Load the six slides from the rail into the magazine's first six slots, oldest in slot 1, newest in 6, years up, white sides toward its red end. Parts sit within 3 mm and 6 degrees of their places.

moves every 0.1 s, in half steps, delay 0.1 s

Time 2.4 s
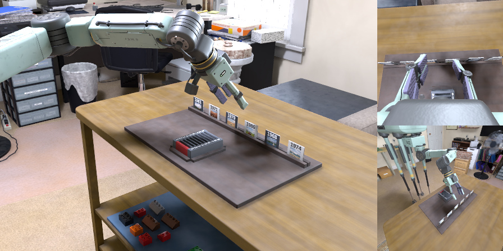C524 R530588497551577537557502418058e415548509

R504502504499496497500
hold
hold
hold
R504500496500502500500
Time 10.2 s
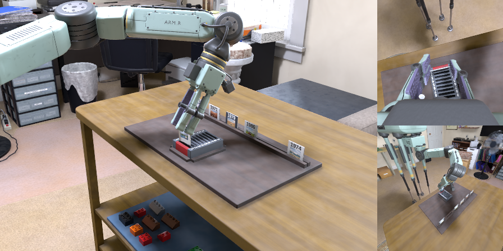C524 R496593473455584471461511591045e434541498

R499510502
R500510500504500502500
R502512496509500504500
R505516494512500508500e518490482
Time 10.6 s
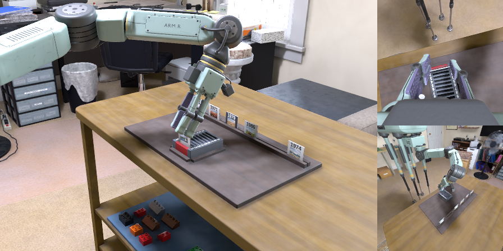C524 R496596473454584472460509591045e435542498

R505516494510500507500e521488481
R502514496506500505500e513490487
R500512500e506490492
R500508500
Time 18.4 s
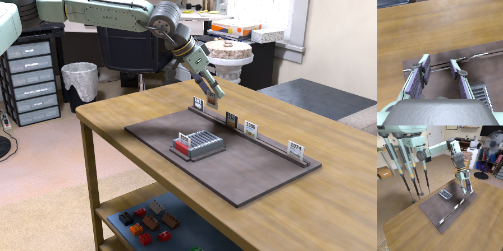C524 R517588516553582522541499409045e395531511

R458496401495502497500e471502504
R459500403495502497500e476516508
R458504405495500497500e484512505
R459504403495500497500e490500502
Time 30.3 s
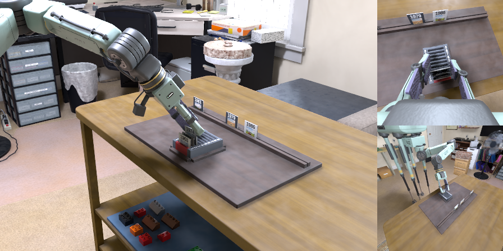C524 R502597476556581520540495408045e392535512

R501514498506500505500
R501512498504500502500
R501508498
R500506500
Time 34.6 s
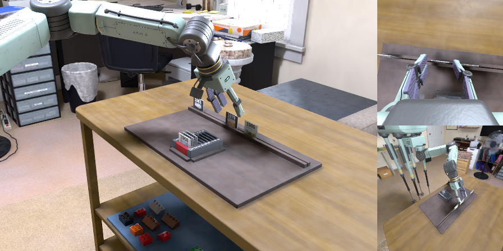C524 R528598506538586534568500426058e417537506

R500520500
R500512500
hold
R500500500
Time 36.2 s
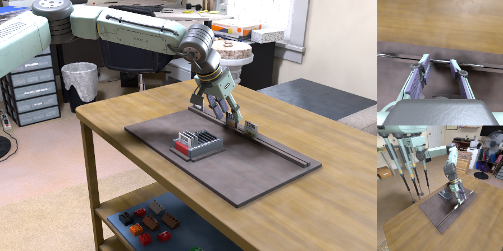C524 R528602506538586534568500426046e417539507

R500480500
R500468500
R498458499502502501500
R498452499503506504500
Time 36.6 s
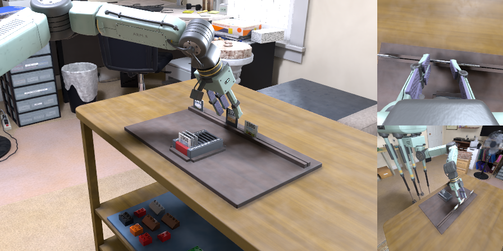C524 R528597506538586534567500426046e417537506

R496452496502516510500
R493458492503528517500e502474492
R490470488504544527500e507478490
R486480484505558534500e513490491
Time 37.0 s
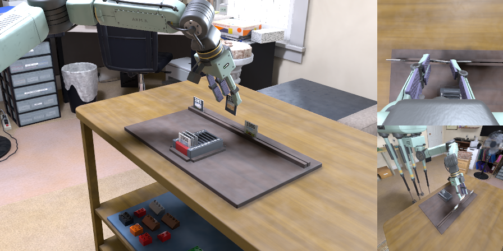C524 R527588505536588531558505419046e417532505

R483494480504570536500e512502495
R480500477502580537500e516508495
R479500474500586536500e518512496
R478500473496586534500e521514495
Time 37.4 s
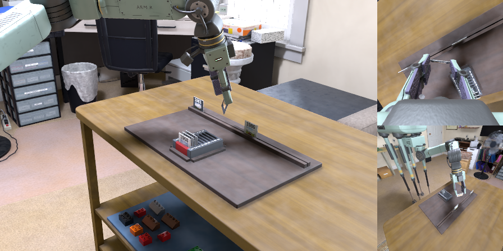C524 R523585501524595518507517402046e419531503

R478502473492588529500e521516495
R477502475489588526500e519516494
R477500475487588522500e523522494
R479500474482588518500e521524493
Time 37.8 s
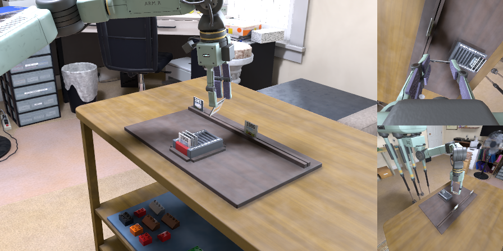C524 R518585495509600501442506419046e424535502

R477502475479590514500e523524494
R477500475477588511500e524524492
R478500473471588508500e525526490
R478500473467588504500e521510488
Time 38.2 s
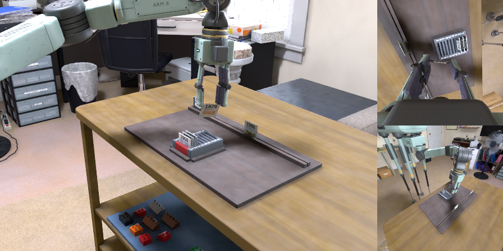C524 R513585488491598483403488481046e430541501

R477502475464586500500e518492487
R478500478463584497500e519488485
R481504479462576495500e521494486
R485508481465564494500e515500488
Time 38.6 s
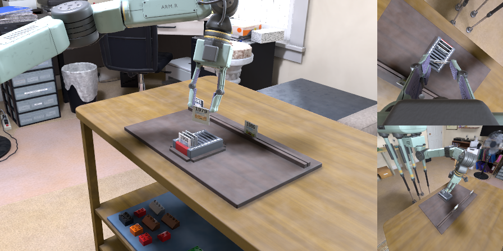C524 R508585483478592469408491539046e433540498

R489512486470550494500e513512491
R491510491479534494500
R494508495487520496500
R498504499494510499500
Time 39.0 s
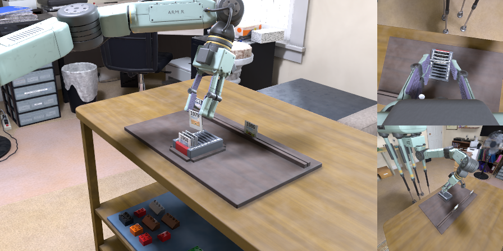C524 R506587480468586460430508571046e436542497

hold
hold
hold
R500506500
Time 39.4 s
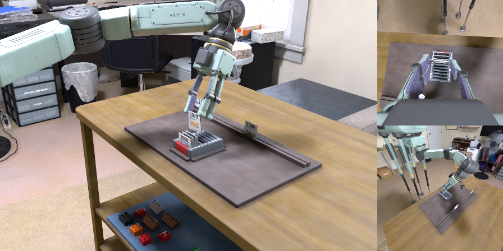C524 R506588480467585458433510574046e436543497

R501512498
R500518500
R500520500
R500520500498500499500
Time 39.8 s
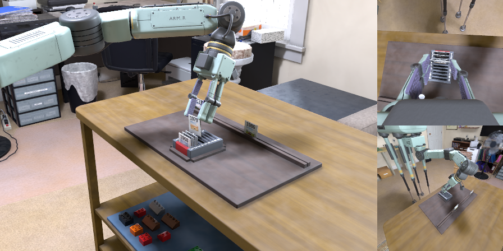C524 R506591480467585459433510574046e436545497

R500516500
R499512502
R499510502
R499510502
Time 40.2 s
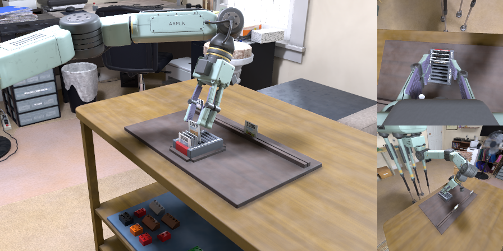C524 R505594480467585458433511574046e436547498

R499512502502500501500
R501512498505500503500e504494496
R503512495508500506500
R504514493510500507500
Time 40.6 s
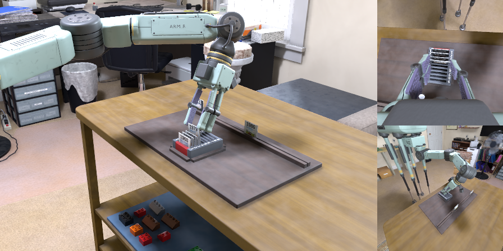C524 R506596480466585460433508574046e436547497

R504516496510500507500e514490485
R502516496507500504500e512486490
R501512498504500502500e505488494
R500508500
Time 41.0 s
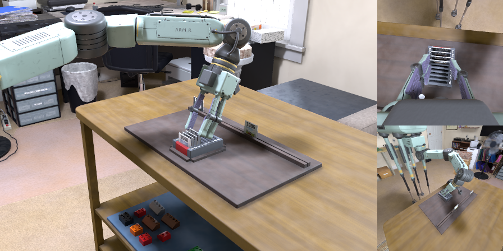C524 R506600479462586465433500574046e439545494

R502504501
hold
R500502500
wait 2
R500502500500500500512
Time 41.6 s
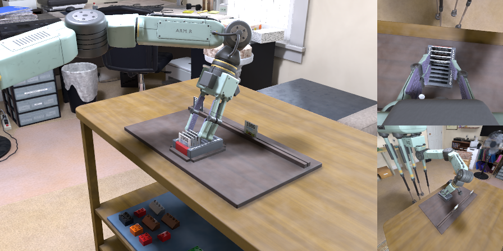C524 R506601479462586465433500574046e440545494

hold
hold
hold
hold
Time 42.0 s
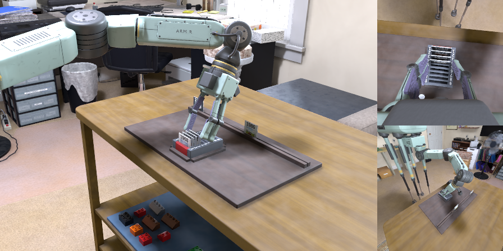C524 R506601479462586465433500574058e440545494

hold
hold
hold
hold
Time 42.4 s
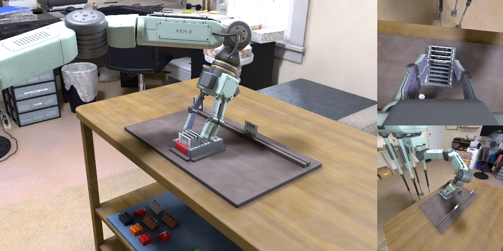C524 R506601479462586465433500574058e440545494

hold
hold
R500496500
R500492500
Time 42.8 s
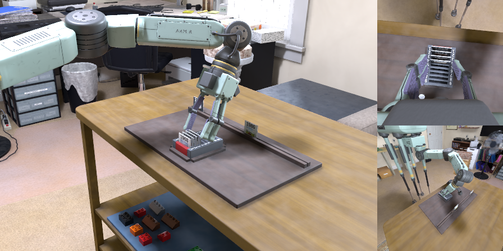C524 R506601479462586465433500574058e440545494

R500480500
R499468502
R499462502502498501500
R501462503504494500500
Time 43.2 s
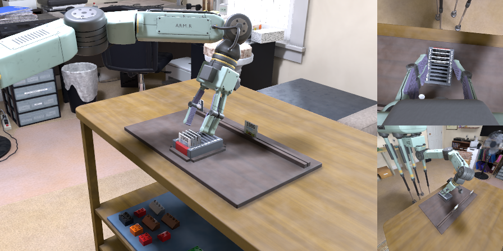C524 R506594479462586465432500574058e439543494

R500472509511486501500
R498484517519474503500e485470504
R500494527528456503500e475466510
R502500537535442502500e469466513
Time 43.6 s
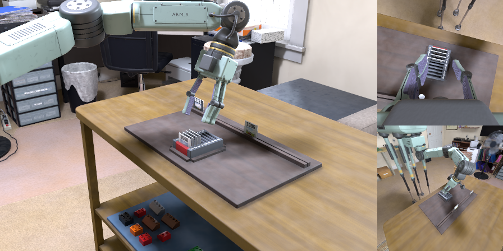C524 R506590482466589470422491562058e438538494

R500502545538430499500e461462516
R501502552539422497500e455456513
R501500556537418494500e456454512
R501500556533418492500e452480520
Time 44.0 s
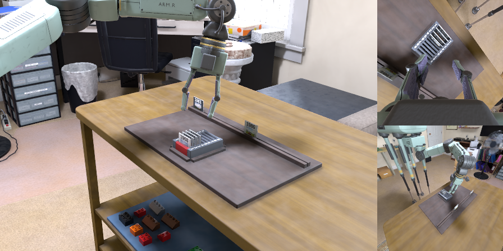C524 R506591492480596482402481507058e430530497

R499502555530416488500e451506531
R500502558528412485500e450516533
R501500556525412481500e452516529
R501500556522412479500e452510525
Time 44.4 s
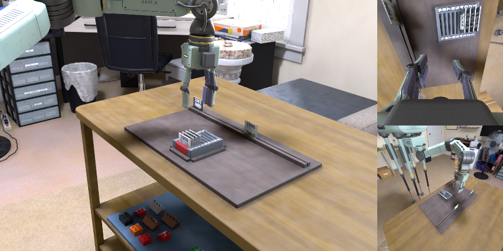C524 R506591505497600497417495444058e419529503

R501500556515414474500e453496519
R500502558513412471500e452506520
R500500558509414469500e453510519
R501500556505416467500e455500513
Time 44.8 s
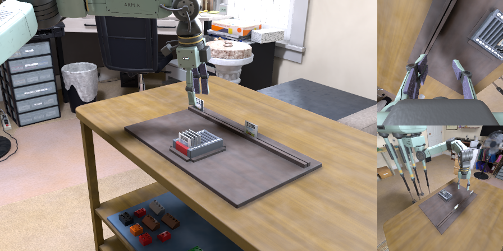C524 R506591517513598512470515406058e409530507

R500500558501414462500e454494511
R501502552498420459500e457498510
R500508549496426460500e460502509
R500512540495434462500e467506508
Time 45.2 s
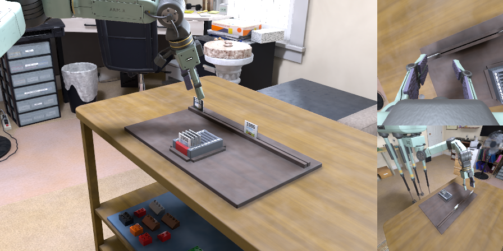C524 R506592529529592526535515408058e399530510

R501512530493450470500e474508507
R499512520494464477500e484508505
R499510511498480486500
R500506504499492493500
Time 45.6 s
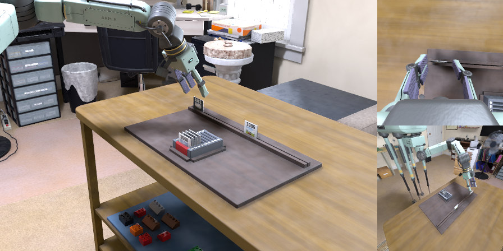C524 R506594535538586534566501425058e393531511

hold
R499500502500498500500
R500500500
hold
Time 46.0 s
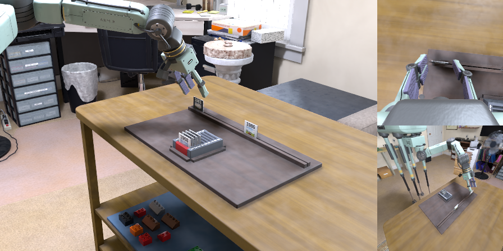C524 R506595536538586535568500426058e393532511

hold
R500506500
R500512500
R500522500
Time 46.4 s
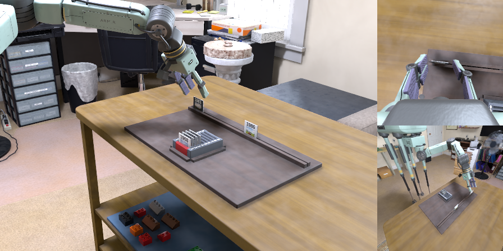C524 R506595536538586535568500426058e393532512

R500526500
R500524500
R500518500
R500512500
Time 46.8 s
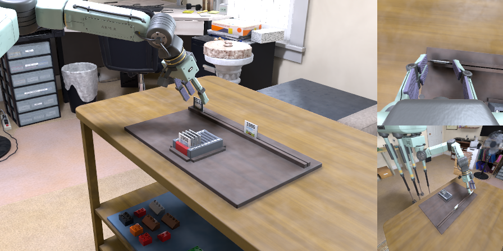C524 R506600536538586535568500426058e393535512

hold
R498502499
R498500499500500500486
hold
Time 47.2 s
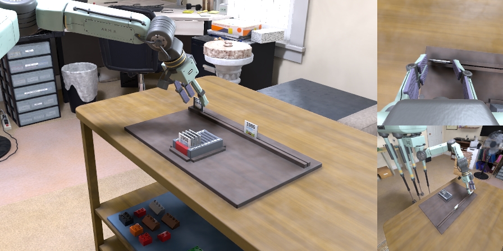C524 R506602536538586535568500426058e393536513

hold
hold
hold
hold
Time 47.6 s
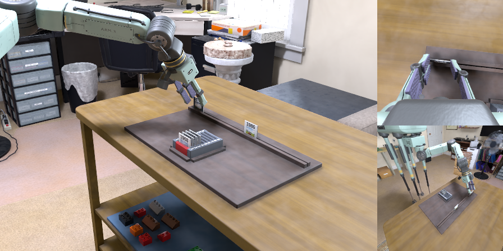C524 R506602536538586535568500426046e393536513

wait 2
R500496500
R500492500
R500480500e500484496
R500468500e498480495
R500458500499502502500e498480495
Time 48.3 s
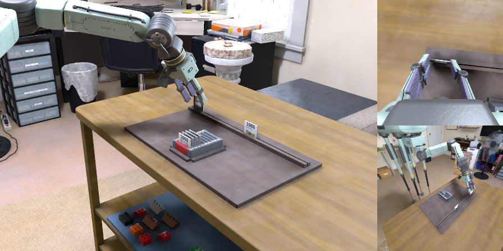C524 R506599536538586535568500426046e393534512

R501454498500506504500e499478493
R500454491502516510500
R500458482503528517500e510498498
R502468474505544525500e520512501
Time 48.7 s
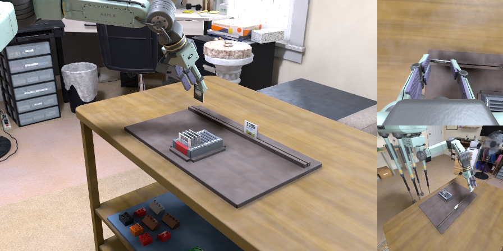C524 R506590535537587533563503422046e393530511

R501482467505558534500e530508497
R502494456504570538500e537504494
R503498450502580537500e542502492
R502502447498584535500e545506491
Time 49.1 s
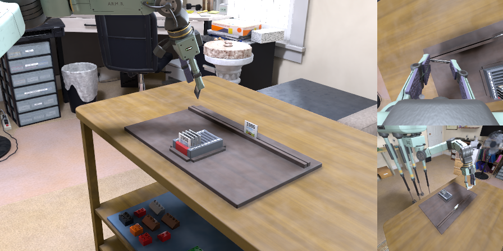C524 R506585527527594522523516404046e399531510

R502502447495586531500e545512491
R503502445493586528500e546512489
R503500445489588526500e549514487
R501500445487588522500e549516487
